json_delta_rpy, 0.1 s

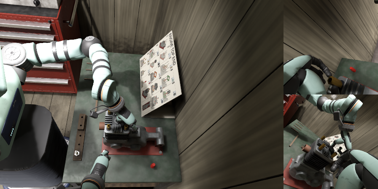R 475 -184 1081, 7 20 -98, 36 91 21, 14, tips 14 20 91, 14 58 92, 6 36 62. L 556 -29 1046, 4 -2 -100, -89 46 -4, 11, tips 14 -23 90, 16 -57 92, 6 -36 59. Base. Camera 512 -331 1797, 12 51 -85, 99 -2 13

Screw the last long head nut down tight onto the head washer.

{"right": {"grip": 0.17}, "left": {"position": {"x": -0.3, "y": 0.3, "z": 0.2}, "rotation": {"roll": -0.1, "pitch": 0.0, "yaw": 12.3}, "grip": 0.07, "thumb": {"thumb_x": 0.0, "thumb_y": -3.9, "thumb_z": -0.5}, "index": {"index_x": 0.0, "index_y": 3.1, "index_z": -0.1}}}
